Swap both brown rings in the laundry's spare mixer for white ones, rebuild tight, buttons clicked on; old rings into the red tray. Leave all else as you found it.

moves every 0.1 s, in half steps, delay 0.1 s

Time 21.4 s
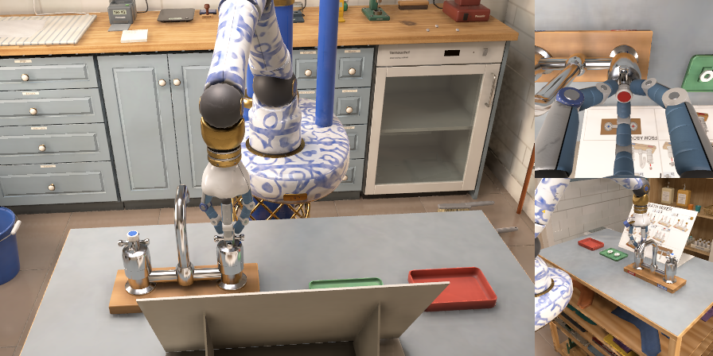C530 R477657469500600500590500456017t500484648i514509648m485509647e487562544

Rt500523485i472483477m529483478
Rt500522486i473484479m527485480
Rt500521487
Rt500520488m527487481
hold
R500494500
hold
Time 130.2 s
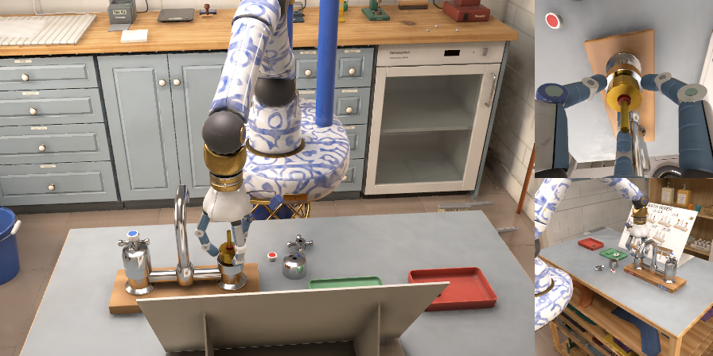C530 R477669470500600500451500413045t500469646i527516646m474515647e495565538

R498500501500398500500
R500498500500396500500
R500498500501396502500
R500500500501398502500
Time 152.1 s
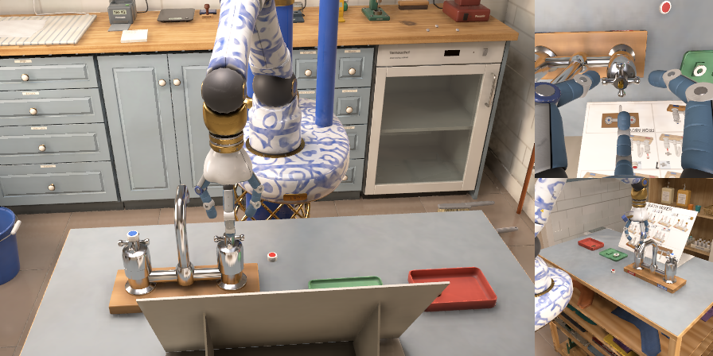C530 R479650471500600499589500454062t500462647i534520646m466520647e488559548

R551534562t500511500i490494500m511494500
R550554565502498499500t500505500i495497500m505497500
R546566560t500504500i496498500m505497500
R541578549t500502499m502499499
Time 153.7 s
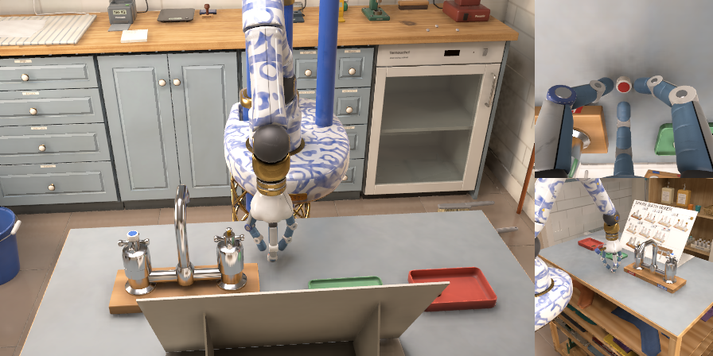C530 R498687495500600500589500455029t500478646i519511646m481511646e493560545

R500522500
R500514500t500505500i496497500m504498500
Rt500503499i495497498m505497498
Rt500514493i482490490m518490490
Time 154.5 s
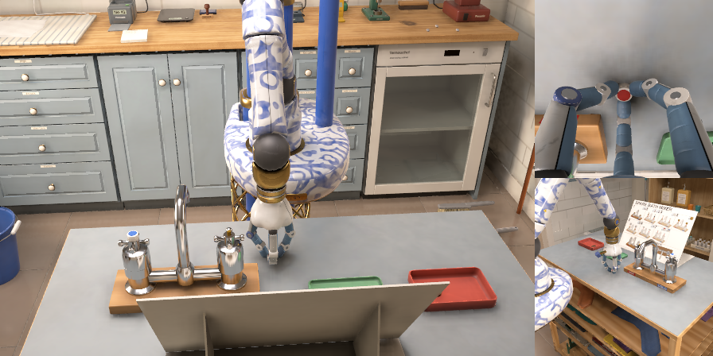C530 R498691495500600500589500455014t500485645i513508645m487508645e493562542

R498442496t500523486i472482478m527484479
R495420494
R487408486
R480404476
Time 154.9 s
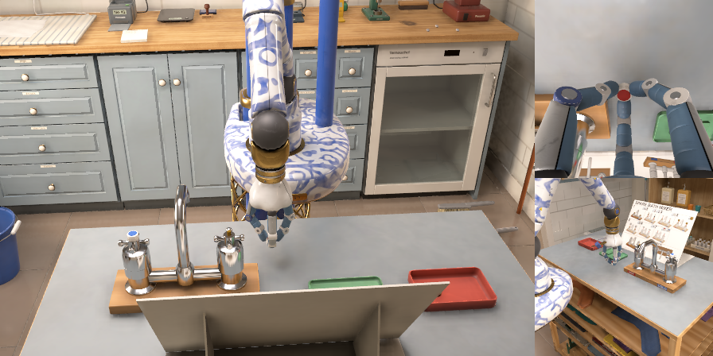C530 R497677494500600499589500455014t500485645i513508645m487508645e494557550

R472406464
R464414455
R455426446
R448438436
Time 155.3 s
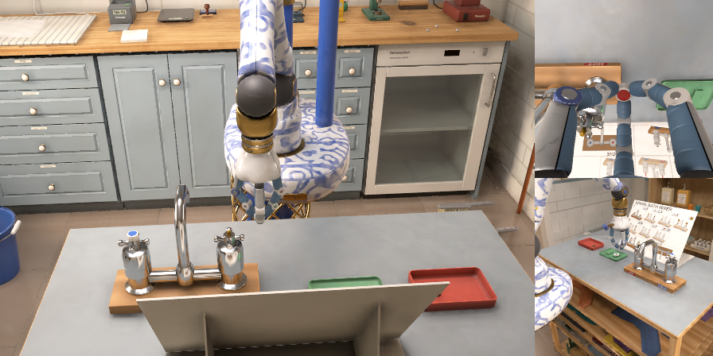C530 R490657485500600499589499455014t500485645i513508645m487508645e493554557

R447458434
R449476438
R461496454
R478510473
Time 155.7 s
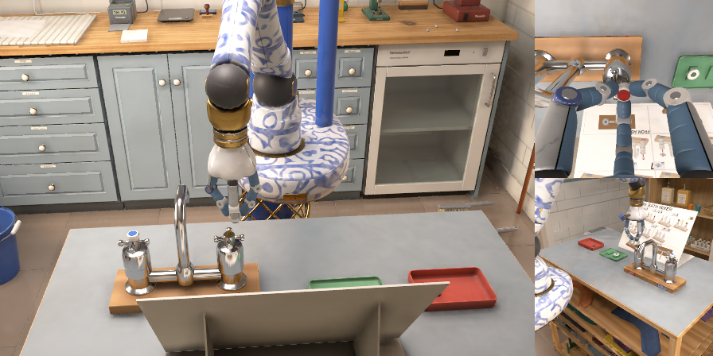C530 R479649472501600500589500455014t500485645i513508645m487508645e488558549

R490518489
R496520497
R500520500
R500516500t500523487i473482479m527484480
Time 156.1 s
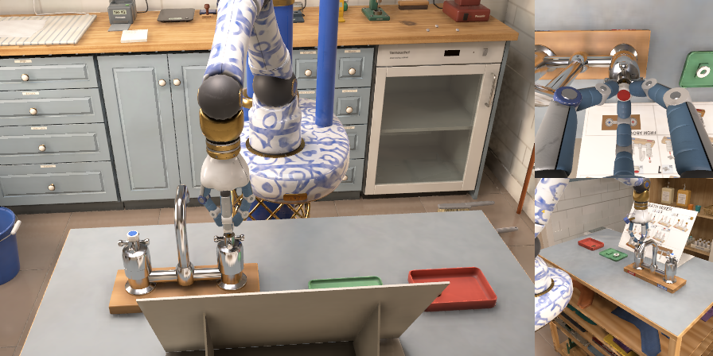C530 R477653470500600500589500455014t500485645i513508645m487508645e487561545

R500508500
hold
R500500500
Ri473482479m526484480
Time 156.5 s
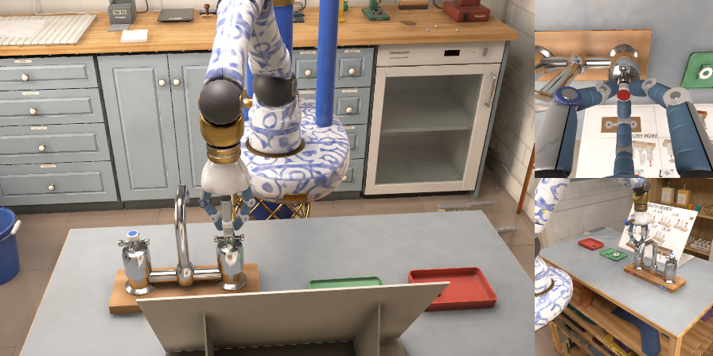C530 R477655469500600500589500455014t500485645i513508645m488508645e486561545

Rt500522487i474483480m525484481
R500504500
R500508500
R500512500
R500512500
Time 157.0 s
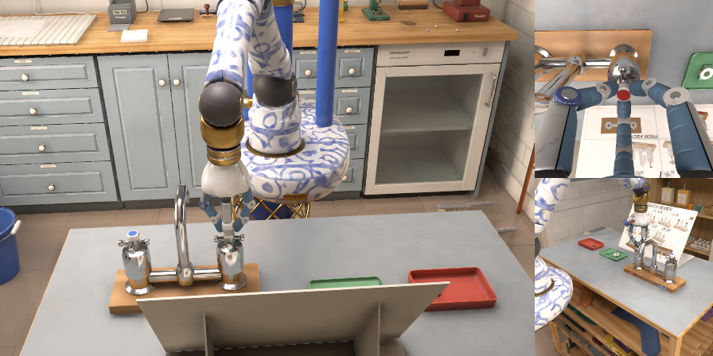C530 R477656469500600500589500455014t500485645i513508645m488507645e486562544

R500512500
hold
R499504503
R501498502t500523487i473482479
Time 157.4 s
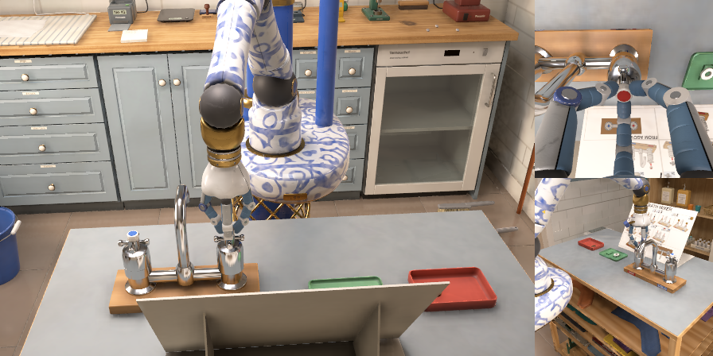C530 R477657469500600499589500455014t500485645i513508645m488507645e486562544

R501496502
R500494500
hold
hold
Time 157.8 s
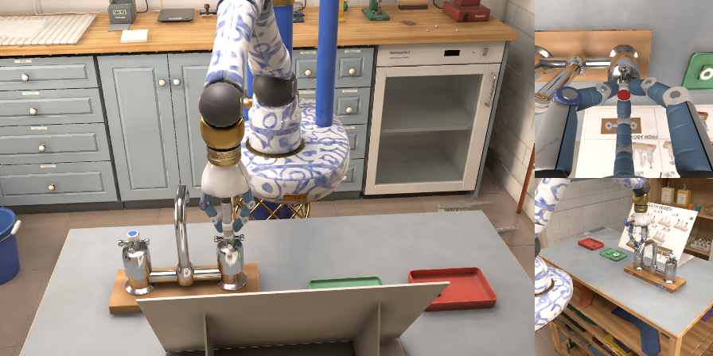C530 R477656469500600500589500455014t500485645i514507645m487508645e486562544

R501494502500498500500t500517491i479487486m520487487
Rt500506497i492495496m507495496
R500496500t500499500i501500500m500501500
Rt500499500i501500500m499501500
Rt500499499i501500499
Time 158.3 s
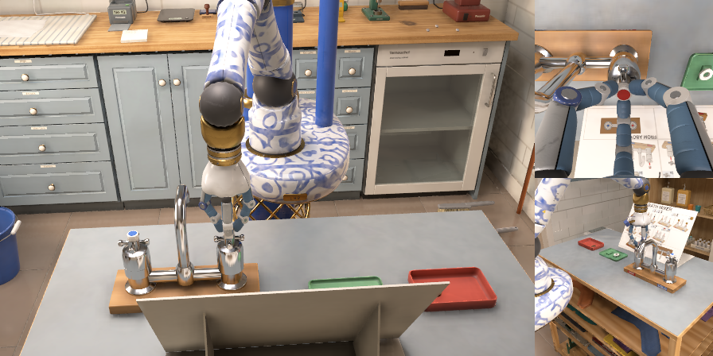C530 R477656469500600500590500456016t500484645i514507646m486508646e486562544

Rt500499499i501500499m499500499
R498496501m499500499
R499482503t500498500i501501500m499501499
R498462501t500499500
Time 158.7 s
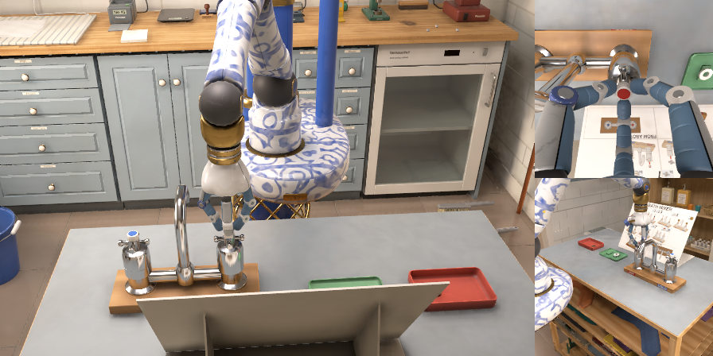C530 R477655469500600500590500456020t500482645i516508645m485509645e486561544

R489442501t500498501i502502501m498501501
R475430498t500498501i502502501m497501501
R448434498i502502501m497501501
R423448496t500498501m498501501
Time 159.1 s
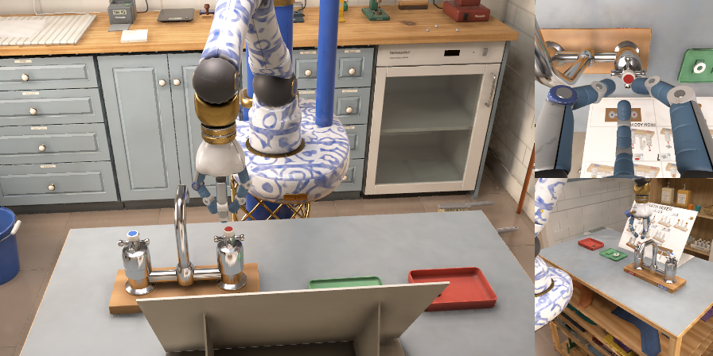C530 R475646469500600500590500456023t500480645i517509646m483510645e486560547

R404468494
R395488492
R393510493i501501500
R395526494
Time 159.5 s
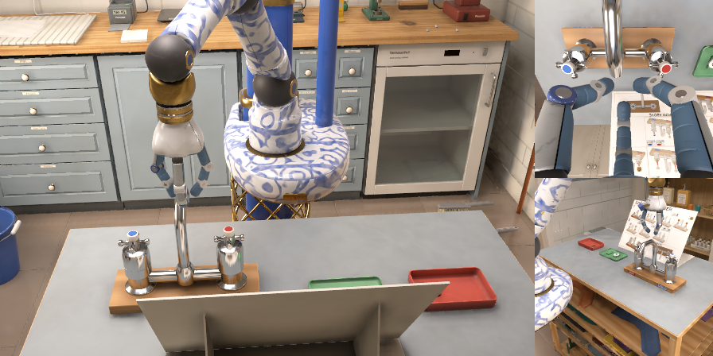C530 R458636468501600500590500456027t500478646i519510646m481511646e479563545

R406544493
R425556495499502503500
R456552496
R481542498
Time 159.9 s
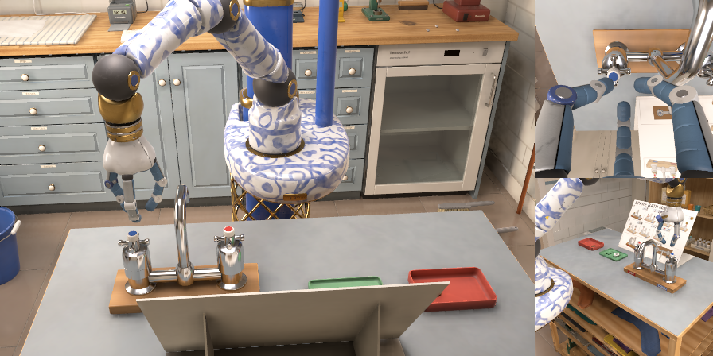C530 R435645467501600501590500456028t500478647i520511646m481511647e469571540

R496524500
hold
hold
hold
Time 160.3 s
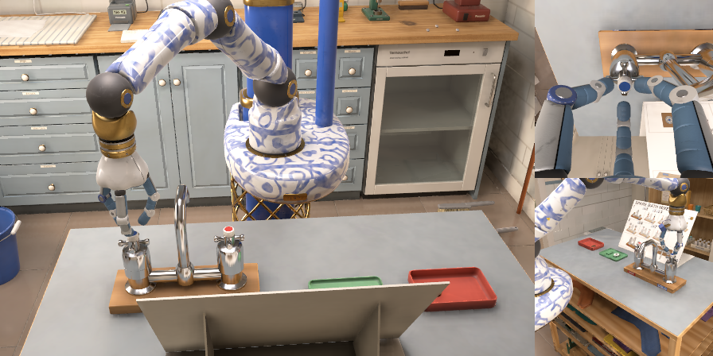C530 R432650467500600500589500455028t500478647i520511646m481511647e468573539

R501512497
R501522497t500503500i498499500m502499500
R502528499t500505500i496498500m504498500
R502526499t500505500m504498500
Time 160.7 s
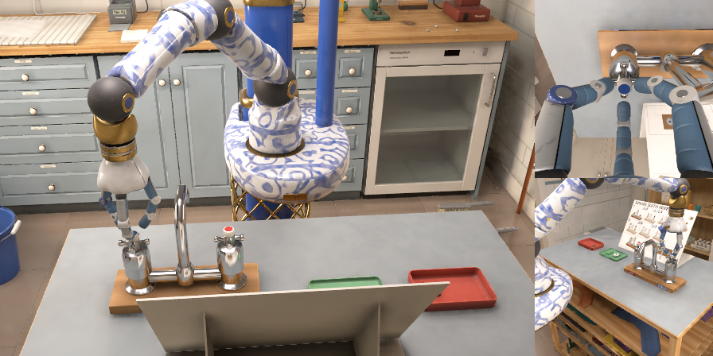C530 R432653466500600500589500455028t500478647i519511646m481511647e468573538

R500514500t500505500i496498500m504497500
Rt500505500i496498500m505497500
Rt500499500i496498500m500500499
Rt500501499i499499500m502499499
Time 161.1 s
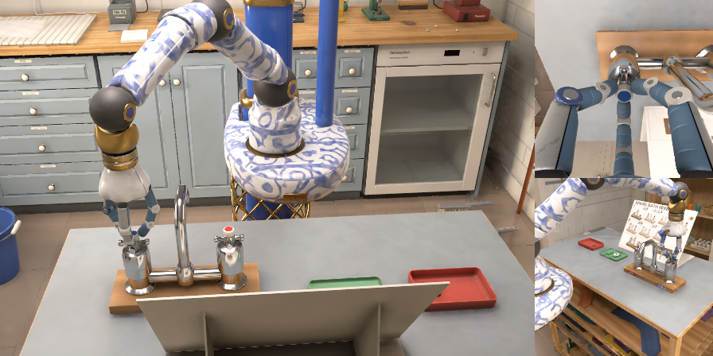C530 R433656466500600500589500455019t500483647i516509646m484509647e467574538

Rt500513493i485491491m517490490
R500500500t500523487i475485482m528484481
Rt500524487i473485480m529483479
Rt500522487m527484480
Ri474485481
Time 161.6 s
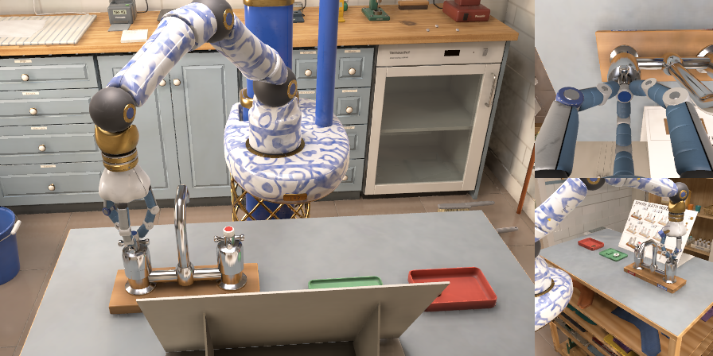C530 R432657466500600500589500455014t500486646i513508646m486507646e467574538

Rt500521488
R503494501i474484481m527486481
hold
Rt500522487i472483479m529485479
Rt500521488i474484481m527486481
Rt500524485i471483477m531484477
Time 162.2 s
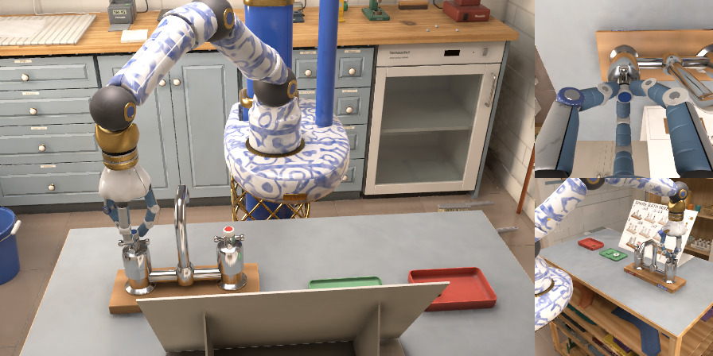C530 R433656466500600500589500455013t500486646i513508646m487507646e467574538

Rt500523486i472483478m530485478
R501496502t500525484i469482475m532483475
R501490502t500528482i466481471m534482472
R501484502t500529480i465480468m536481469
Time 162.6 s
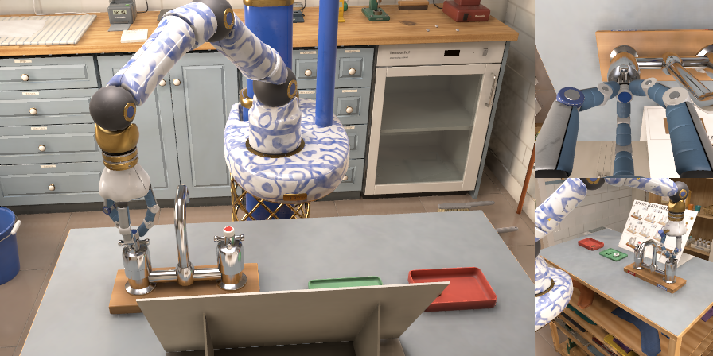C530 R433656466500600500589500455013t500486646i513507646m487507646e468574538

R503480501
R499478503t500526483i467480472m533482473
R492478506t500520488i473483479m528485480
R479486521t500519489i474484480m527486481
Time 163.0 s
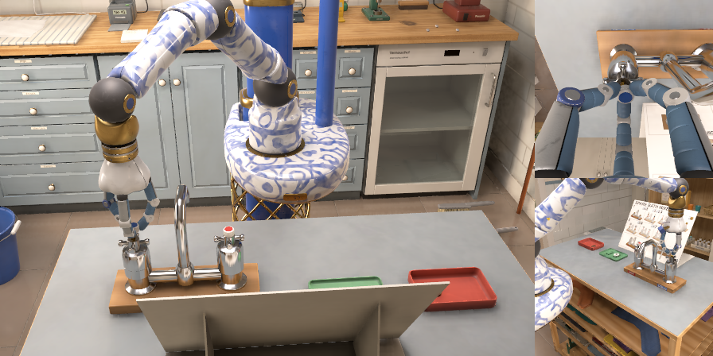C530 R433652467500600500589500455013t500487645i513508646m487507646e468573539

R461500540
R448522553t500517491i477486484m523488485
R439544558t500515492i479488486m520489487
R442564556t500513493i480489488m518490489
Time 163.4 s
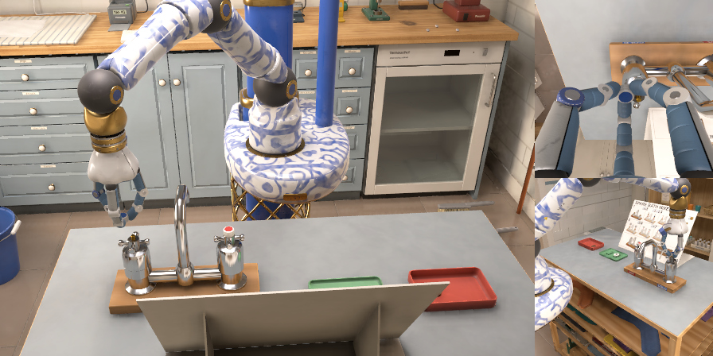C530 R427651473500600500589500455013t500487645i514508646m488508646e465571543

R451580547i480490488
R464590537t500514493i479489487m519489489
R473596526t500515492i478489486m520489488
R482594517t500516492i477488485m520488487
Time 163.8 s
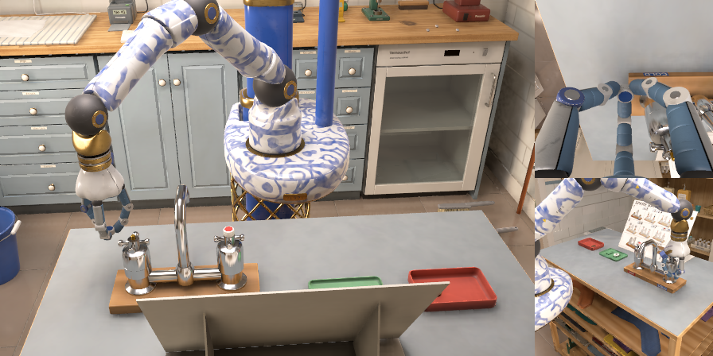C530 R415669485500600500590500455014t500486646i514508646m487508646e459573545

R491586509t500515492i478489486m520489487
R497564504t500508496i489494494m511494494
R500540500t500500499i500499500m501500500
R500522500t500499500i501500500m499501500
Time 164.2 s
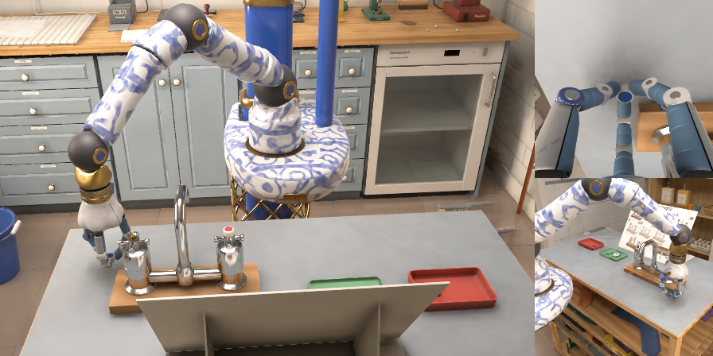C530 R412688488500600500590500455014t500486646i514508646m487508646e454580542

Rt500499500i501501500m499501500
Rt500498500i501501500m499501500
Rt500498500i502501500m498501500
Rt500493500i505503500m495503500
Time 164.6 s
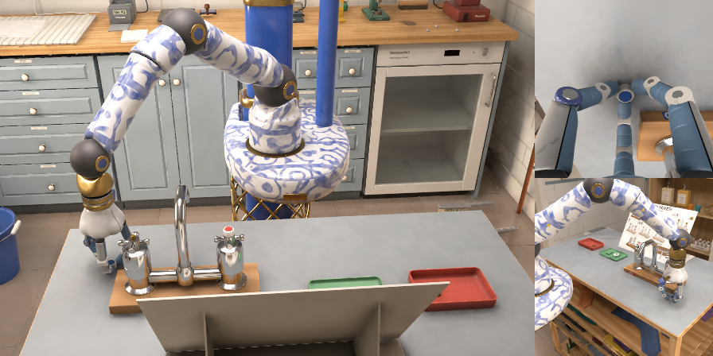C530 R412691488500600500590500455019t500484646i517509647m485509647e453582541

Ri504503500m495502500
Ri502502500
hold
hold
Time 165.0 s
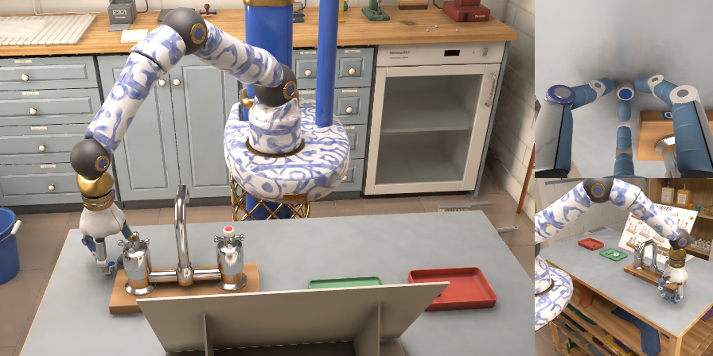C530 R412691488500600500590500455030t500477646i520512647m480512647e453582541

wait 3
R499502498
hold
R500502500
hold
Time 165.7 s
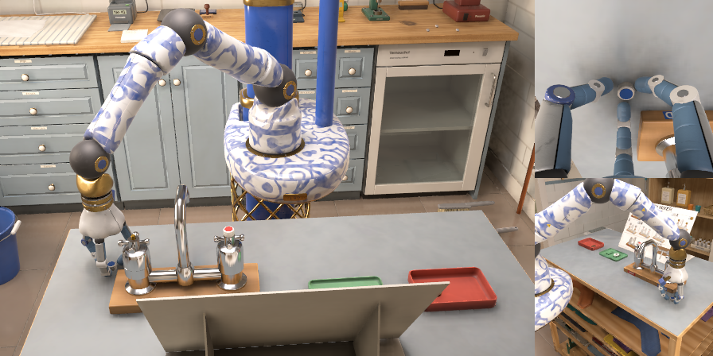C530 R412691487500600500590500455031t500477646i520512647m480512647e453582541

hold
R500488500t500496501i503502500m497502500
R500472500t500491501i509505500m491505500
R503454501t500486500i513507500m488507500
R504438498t500483500i515508500m485508500
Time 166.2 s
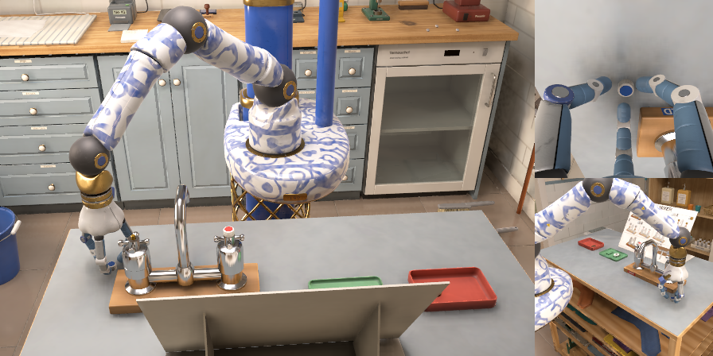C530 R412688487500600500590500455037t500473647i523513647m477513647e453580542

R506424495t500485500i513507500m487507500
R509416491
R516416486
R524420480
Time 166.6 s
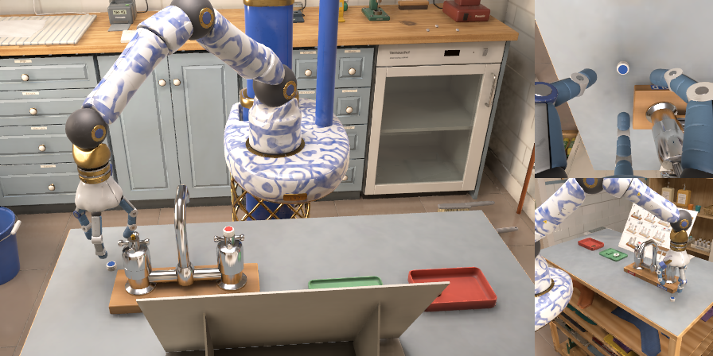C530 R413675487500600500589500455070t500456647i537521647m463521647e458574545

R533426471m499501500
R538432464
R547444458
R551456454500498500500
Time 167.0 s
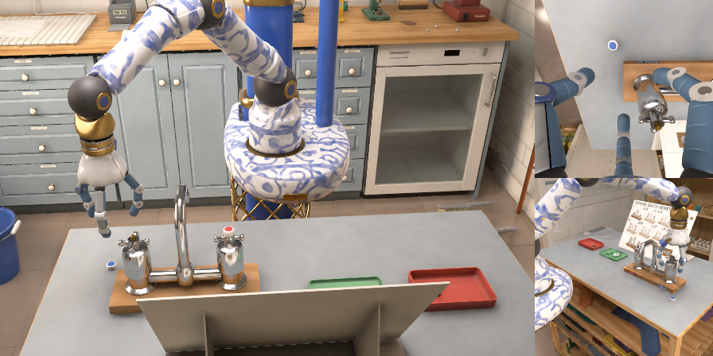C530 R420656480500600500589500455076t500454647i540523647m460523647e463570546

R550474452
R544494457
R528510471
R516522486499500498500
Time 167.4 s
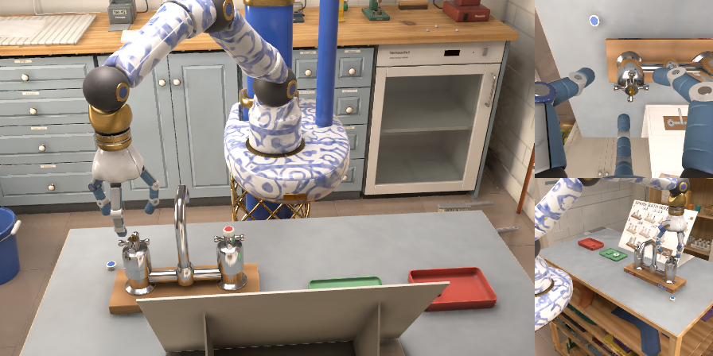C530 R429649471499600500590501456076t500454647i540523647m460523647e468571541

R506534495
R502542499t500503500i497499500m503499500
R500538500t500509500i493496500m507496500
R500528500t500512500i490494500m511494500
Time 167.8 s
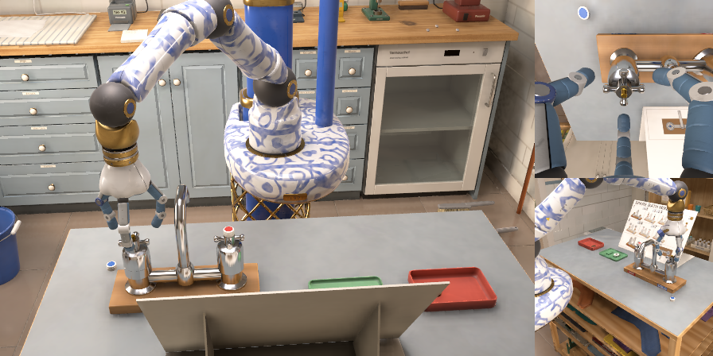C530 R433657468500600500590500456075t500454647i539522647m460523647e467573539

R500514500t500513500i490494500m511494500
Rt500513500i489494500m499500500
Rt500513500i489494500m498501499
Rt500513500i489494500
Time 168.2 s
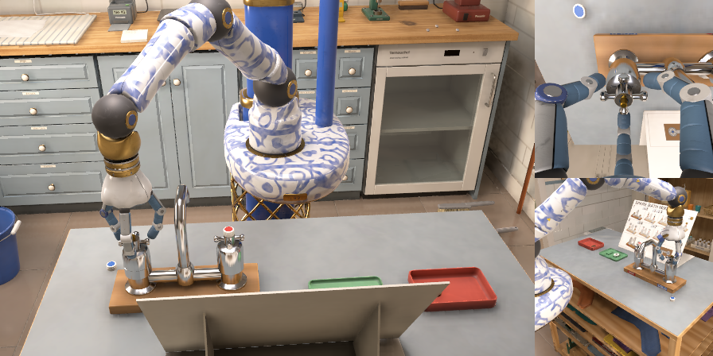C530 R433660468500600500590500456053t500469647i528516647m466520648e467574538

Rt500506500i490494500
Rt500505500i495497500
Rt500502499i499499499m502499500
R499500498t500507498i495497497m508495499
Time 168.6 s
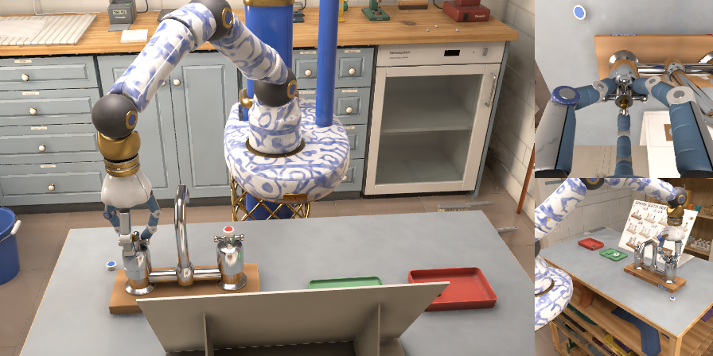C530 R433660468500600500590500456039t500480647i517510647m463521647e467574538

Rt500511495i488493494m515491497
R499500498t500515493i483490490m521488493
R500498500
R502498499t500507497i492496496m513493496
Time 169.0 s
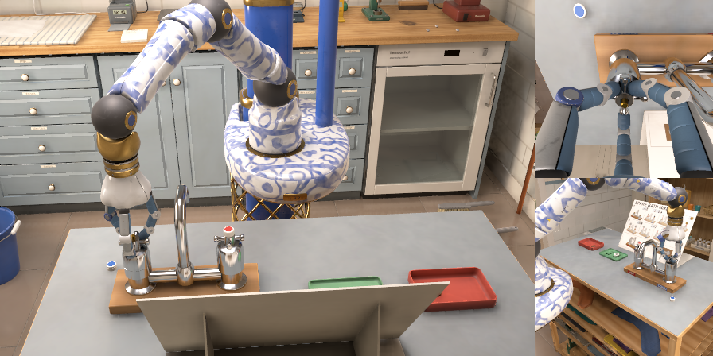C530 R432661467500600500590500456028t500487645i513507644m467519646e467574538

Rt500506497
R499500498i491497496
R499500498
hold
